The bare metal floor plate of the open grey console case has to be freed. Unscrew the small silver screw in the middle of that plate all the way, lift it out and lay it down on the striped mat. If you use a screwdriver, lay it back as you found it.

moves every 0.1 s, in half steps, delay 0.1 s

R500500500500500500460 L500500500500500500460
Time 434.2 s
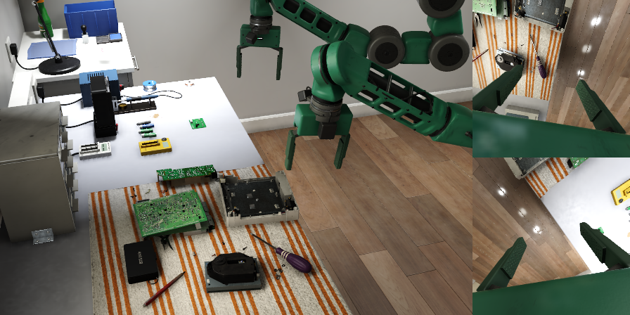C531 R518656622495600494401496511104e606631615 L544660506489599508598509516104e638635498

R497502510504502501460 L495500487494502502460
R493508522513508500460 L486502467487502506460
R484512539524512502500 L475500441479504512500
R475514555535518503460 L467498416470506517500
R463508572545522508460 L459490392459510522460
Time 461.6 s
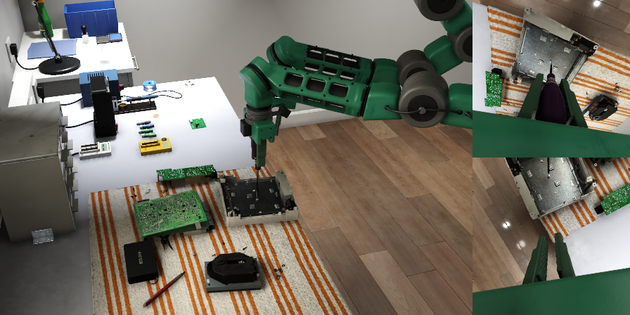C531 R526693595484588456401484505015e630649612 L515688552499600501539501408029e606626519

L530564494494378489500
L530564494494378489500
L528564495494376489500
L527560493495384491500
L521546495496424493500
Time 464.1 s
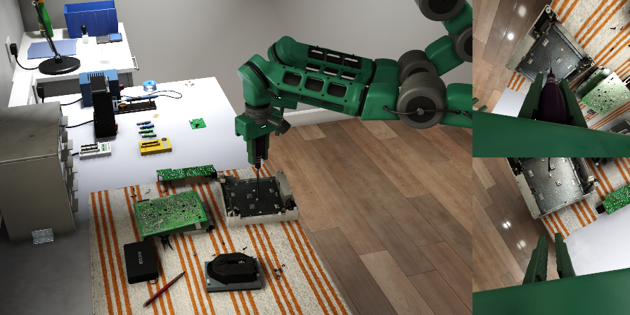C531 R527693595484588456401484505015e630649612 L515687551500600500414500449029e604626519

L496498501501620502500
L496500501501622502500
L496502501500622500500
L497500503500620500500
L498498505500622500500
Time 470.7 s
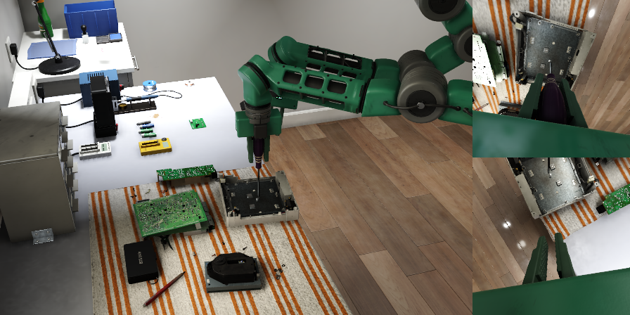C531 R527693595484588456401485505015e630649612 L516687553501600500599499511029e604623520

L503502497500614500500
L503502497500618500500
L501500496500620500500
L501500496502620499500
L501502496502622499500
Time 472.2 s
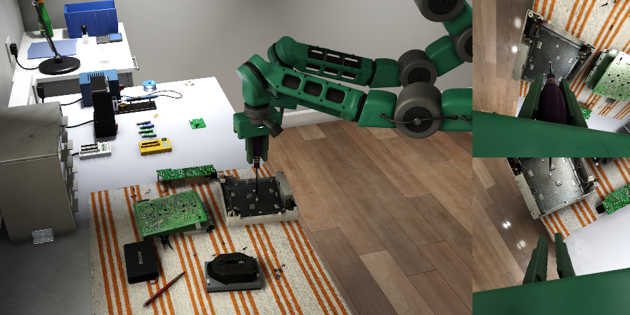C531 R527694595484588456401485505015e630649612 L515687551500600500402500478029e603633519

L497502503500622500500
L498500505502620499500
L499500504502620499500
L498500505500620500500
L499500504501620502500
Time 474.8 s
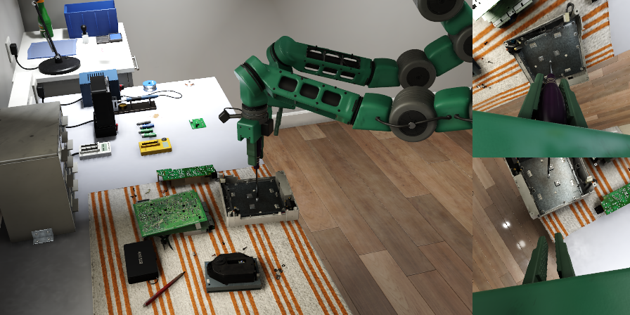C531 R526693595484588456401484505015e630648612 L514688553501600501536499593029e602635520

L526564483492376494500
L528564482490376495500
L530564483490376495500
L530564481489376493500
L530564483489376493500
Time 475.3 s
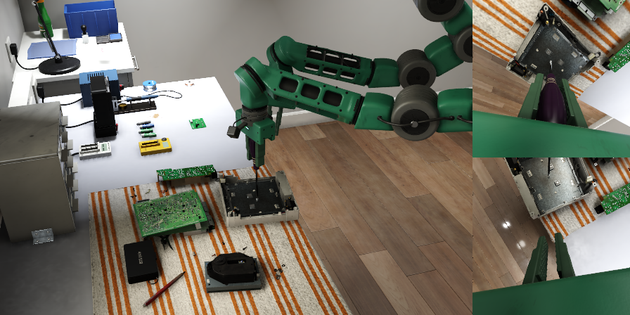C531 R526693595484588456401484505015e630649612 L514688552501600502437499578029e603634519

L532564483489376493500
L535564484489376493500
L535564484489376491500
L535564486490376491500
L535564486490376489500
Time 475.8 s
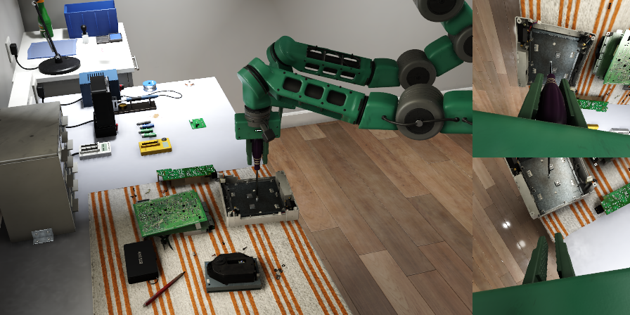C531 R526693595484588456401484505015e630649612 L515688551500600503401500483029e605633518

L534564488490376489500
L535564490490376489500
L535564492488376489500
L534564495490378489500
L532564493490378489500
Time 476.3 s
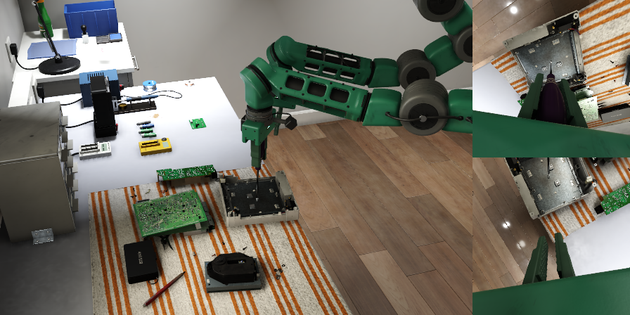C531 R526693595484588456401484505015e630649612 L516688551499600502467502405029e607630518

L532564493492378488500
L530564494492378488500
L530564494492376488500
L528564495494378489500
L527564493494376489500
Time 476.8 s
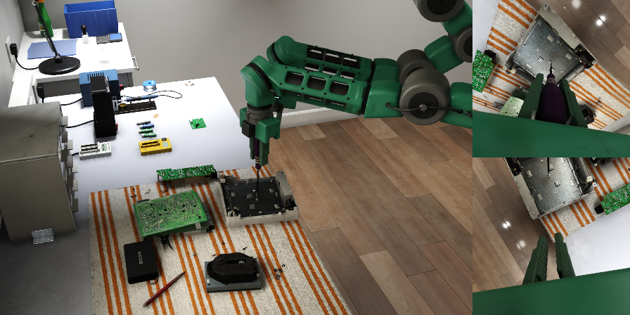C531 R526693595484588456401484505015e630649612 L516688553499600501566501425029e606624520

L527564493494378489500
L525564492494386489500
L526564491495426491500
L528564490495468491500
hold
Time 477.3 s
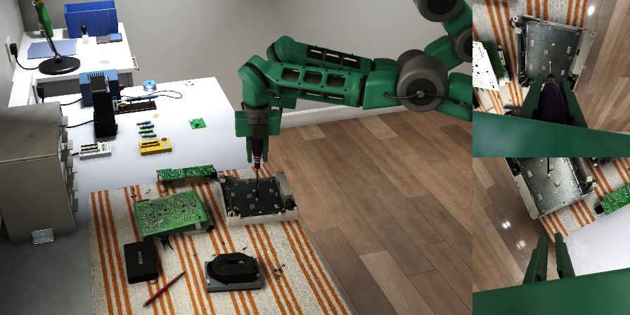C531 R526693595484588456401484505015e630649612 L515688553500600500600500509029e604617520

L530564490
hold
L526556491497500492500e502528499
L519538494498500494500
L511522496499500496500
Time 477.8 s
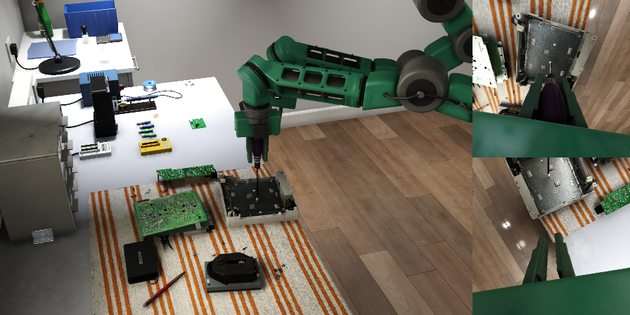C531 R526693595484588456401484505015e630649612 L515688553500600500599500512029e604617520

L506508498499500498500
L502488499499500498500
L500466500
L499436498501506502500
L503414490503518503500
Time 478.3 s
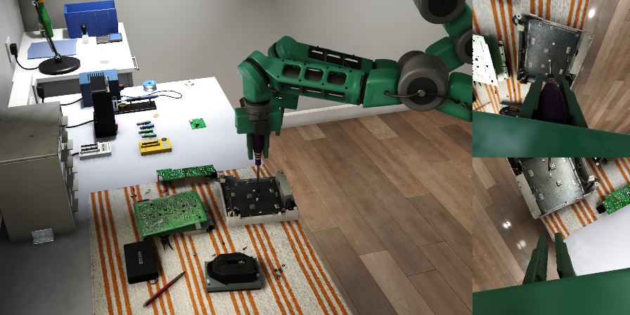C531 R527693595484588456401485505015e630649612 L515683553500600500599500512029e603616521

L515422476506542506500
L522450459510568509500
R499504490504498501500 L531476449511586513500
R495508474508496499500 L532484447510592518500
R488512451515492499500 L530486445510594522500
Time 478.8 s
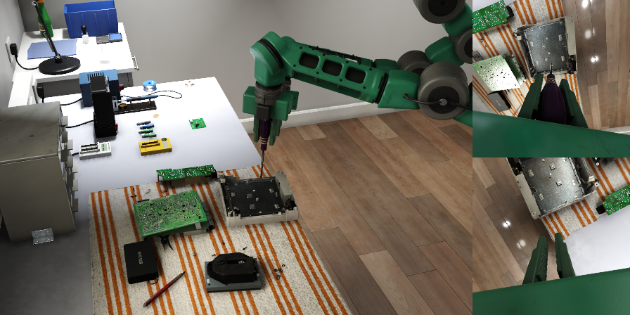C531 R526694594484589457401484504015e630649612 L520669545493599509592510462029e612618514

R479516433522490497500 L528488446508594525500
R477518419526488495500 L530486445505592528500
R475518414528486497500 L531486447502590529500
R477518413528484495500 L529486448500590532500
R475518409530484494500 L529486448499590534500
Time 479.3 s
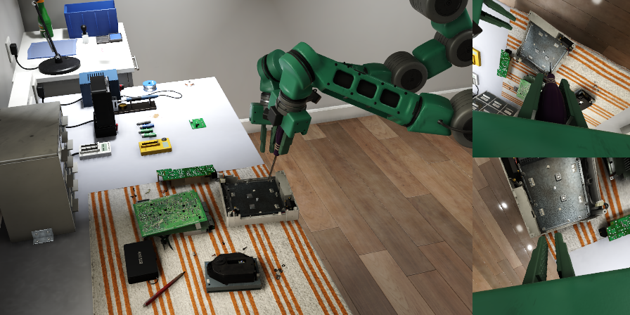C531 R521698575491596475401488490015e621648609 L528665532483596524532528410029e627630504

R473518410530486494500 L528486446496588537500
R475520409527484493500 L530486445495586540500
R480530424523486492500 L531486447493586542500
R484546446515490495500 L529484448492584545500
R490554472508496499500 L529484448491582548500
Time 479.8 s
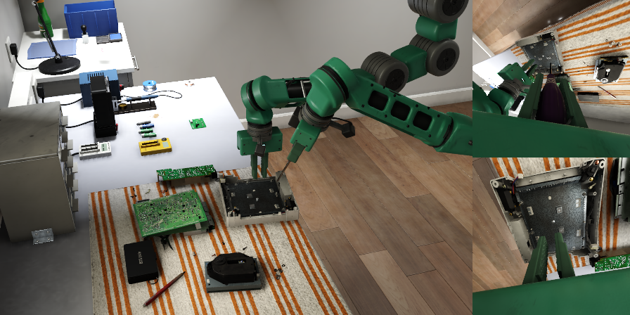C531 R516704554500600498403499476015e603643597 L535661518473589537452521415029e639639497

R499548490 L531486449489580548500
R500532500501500502500 L533486448487580553500
R501516502500500500500 L531484447485578554500
L530484445482576559500
L528484446480574560500
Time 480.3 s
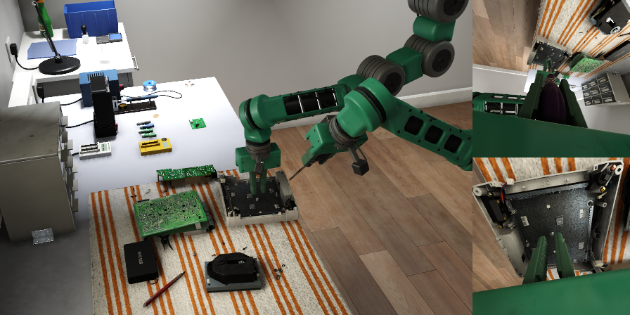C531 R515712551500600500403500475015e600645593 L543657505464579550408479467029e649646494

L531484447479570562500
L531482447480570564500
L530482445478566565500
L529482443475566568500
L529482448475560568500
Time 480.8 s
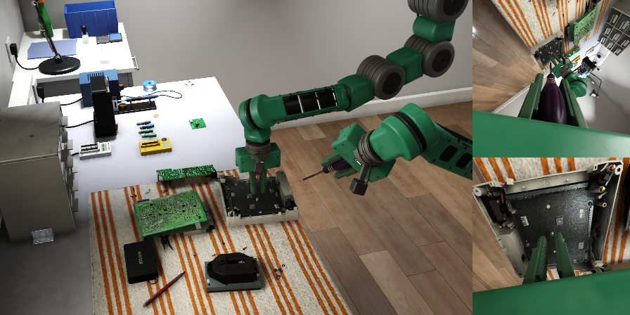C531 R515712551500600500403500475015e600645594 L551652491456567560432432527029e654652492

L527484450476554565500
L524486458481544555500
L517490471485532541500
L511494483489518525500
L504498492495508510500
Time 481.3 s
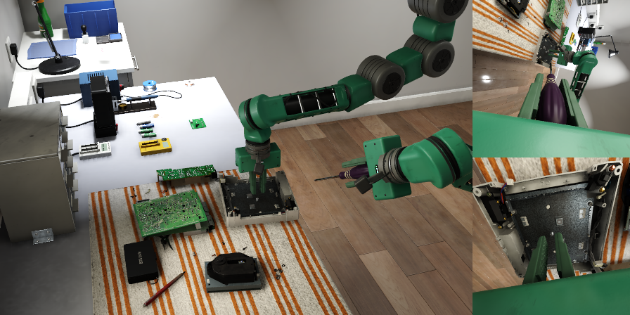C531 R515712551500600500403500475015e600645594 L557649480452556567486419557029e655655489

hold
hold
hold
R498514501
R498526501
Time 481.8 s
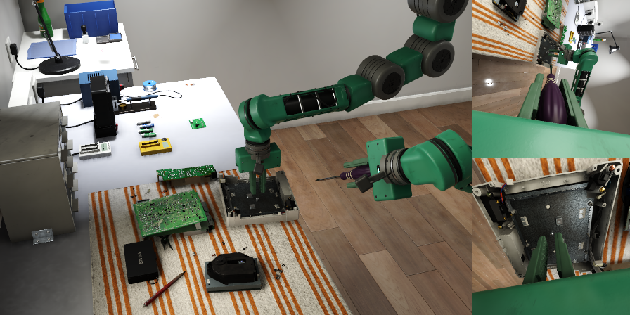C531 R515713551500600500403500475015e600645594 L557649480452556567489420559029e655655489

R499530503
R498522501
R500520500
R500518500
hold
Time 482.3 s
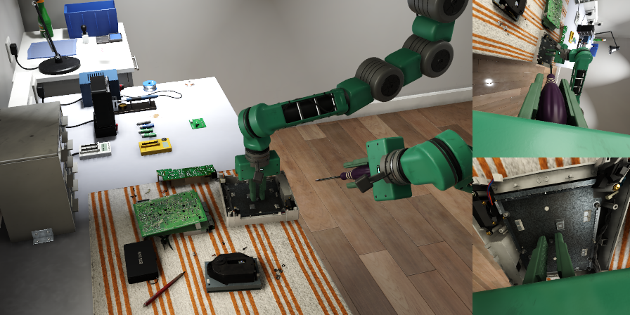C531 R515719552500600500403500475015e599646593 L557649480452556567488420558029e655655489

R500504500
hold
R500500500500500500485
hold
hold
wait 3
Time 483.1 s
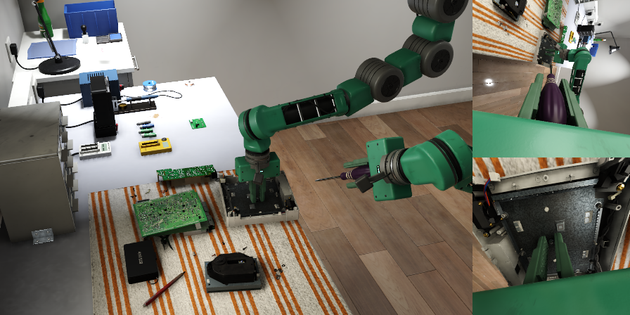C531 R515720552500600500403500475011e599646593 L557649480452556567488420558029e655655489

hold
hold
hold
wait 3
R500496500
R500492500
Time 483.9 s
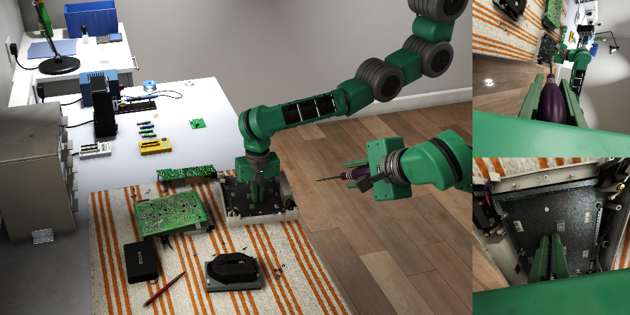C531 R515720552500600500403500475006e599646593 L557649480452556567488420558029e655655489

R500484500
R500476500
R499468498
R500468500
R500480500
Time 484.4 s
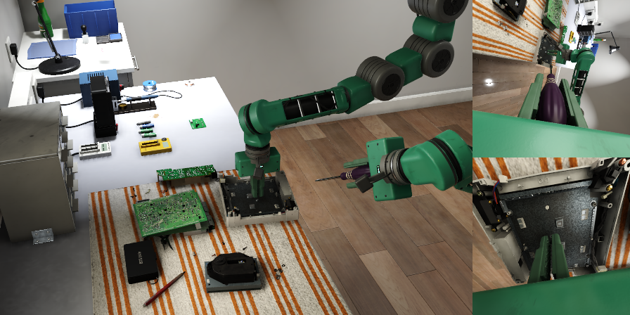C531 R515715552500600500403500475006e600645594 L557649480452556567488420558029e655655489

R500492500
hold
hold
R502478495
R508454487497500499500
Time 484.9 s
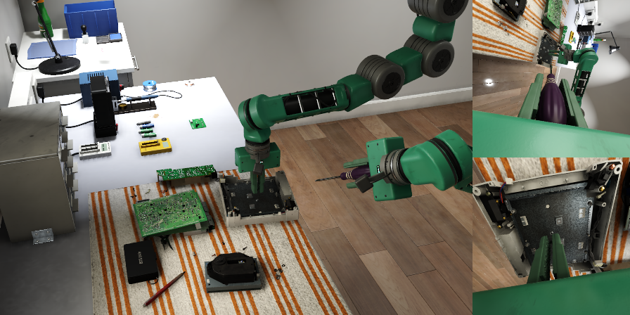C531 R515712552500600500403500475007e600644593 L557649480452556567488420558029e655655489

R517436463492504501500
R528444440485510499500
R537464416477516500500
R541488404470520498500
R542502399465520497500
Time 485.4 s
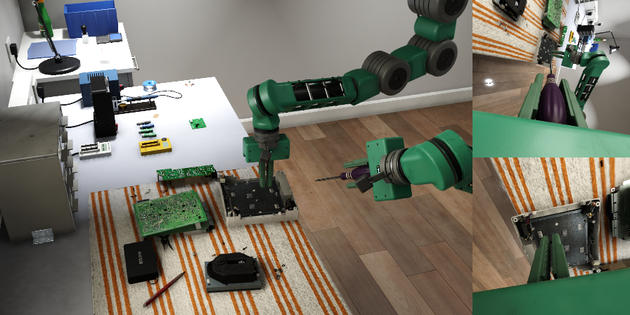C531 R521700538499599488402497483006e603641593 L557649480452556567488420558029e655655489

R539502398465520497500
R539500398465522495500
R540504400465520495500
R534528414471516495500e522530501 Le500498500
R528552427478512497500
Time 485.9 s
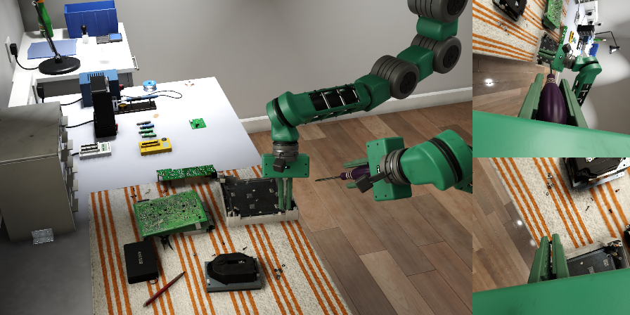C531 R531701512498591460400499501006e609644593 L557649480452556567488420559029e655655489

R517570452487508498500
R506572475
R501562491
R499540496
R499526498
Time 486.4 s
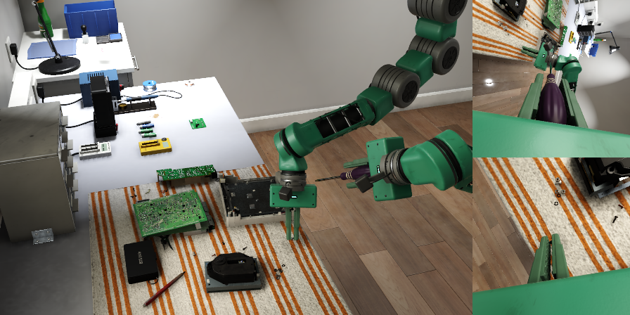C531 R535717504497588453400500506006e610650592 L557649480452556567488420558029e655655489

R500520500
R500512500
R500504500500500500510
R500500500500500500509
hold
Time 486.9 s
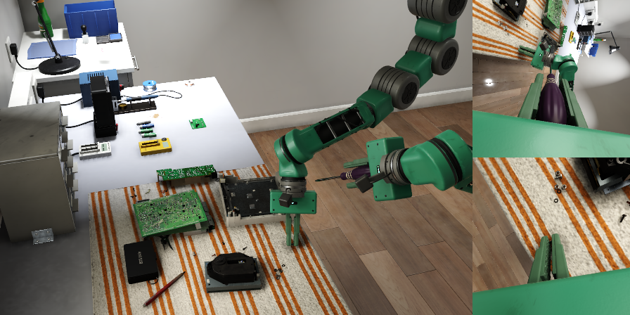C531 R535720503497588453400500506006e610651591 L557649480452556567488420558029e655655489

hold
hold
hold
hold
hold
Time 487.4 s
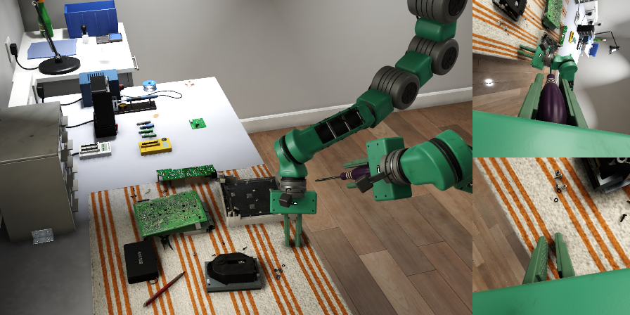C531 R535720503497588453400500506015e610651591 L557649480452556567488420558029e655655489

R499480509
R500460517
R500444523500498500500
R501442527498494501519
R496436527492488501500
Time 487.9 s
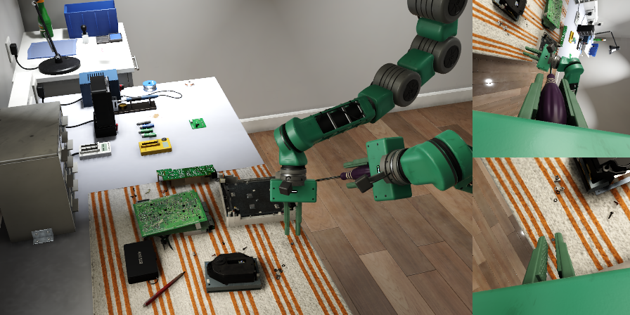C531 R535712507498588453400500505015e612650593 L557649480452556567488420558029e655655489

R495438523485480499500 L499502503
R494440521478474499500 L491512516
R492444520477472500500 L479524531
R493446522477472501500 L466538550
R492444520475474502500 L456550562
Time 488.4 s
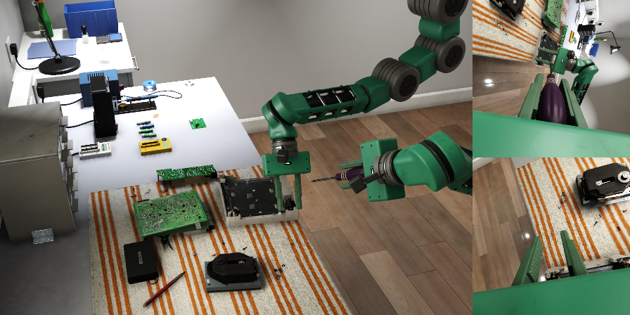C531 R533697513508580440401499486034e611648597 L554652484452556567488420559029e655656490

R494444519473474503500 L450556570
R494446519473474503500 L449558573
R492444520474476505500 L447562575499498503500
R492444520474478505500 L447560573
R494448521474478505500 L450558570
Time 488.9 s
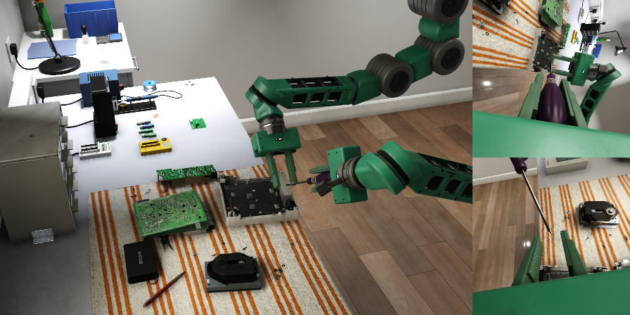C531 R532683518520565427407490466034e607646599 L541667502451556567489420559029e655661493

R494454519476480504500 L456550562
R494464513482486502500 L467538545
R496476508488490502500 L477526531
R501488504494496500500 L488512515
hold
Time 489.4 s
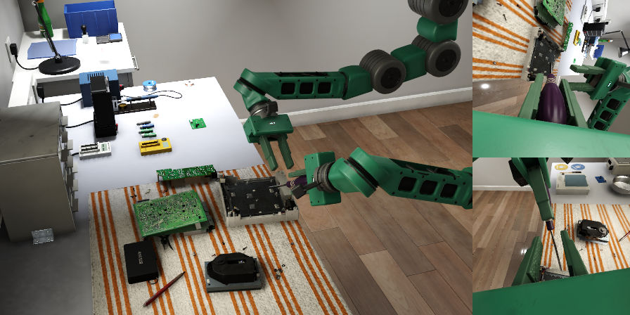C531 R530673521528553420412481456034e603644601 L532677515451556567489420559029e653664494

R500500500
hold
hold
hold
hold
R507512483
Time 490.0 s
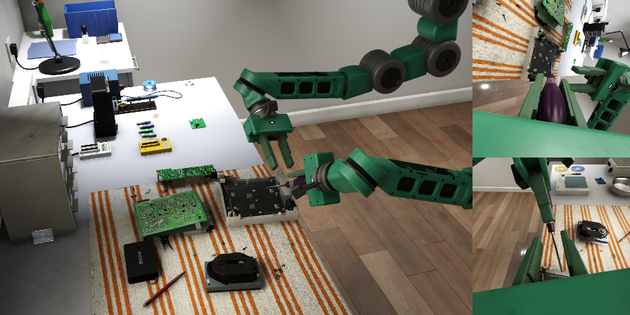C531 R530673521528552420412481456034e602644601 L532677515451556567489420559029e653664494

R513522464
R518530454498500501500
R517526456499500503500
R512524468
R509516476
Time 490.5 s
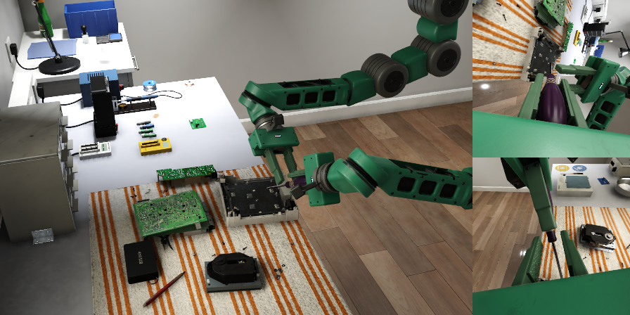C531 R534679513528552420412480456034e604646599 L532677515451556567489420559029e653664494

R504510486
hold
hold
R501500502500500500466
hold
hold
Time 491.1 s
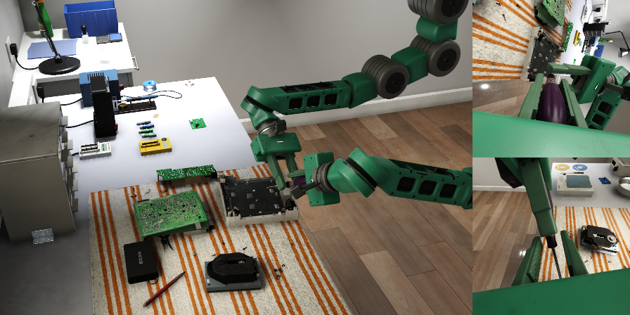C531 R535680510528552420412480456034e604646598 L532677515451556567489420559029e653664494

hold
hold
hold
hold
L500500500
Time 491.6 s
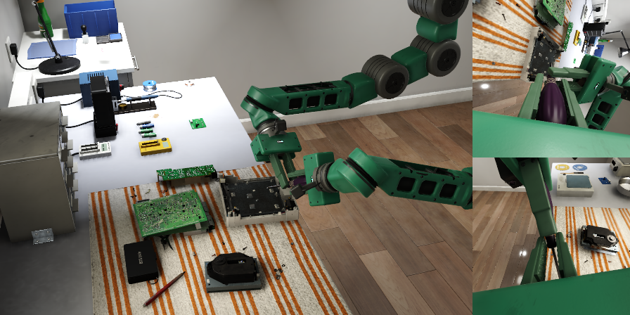C531 R535680510528552420412480456018e604646598 L532677515451556567489420559029e653664494

R500500500
hold
hold
hold
L500500500500500500517
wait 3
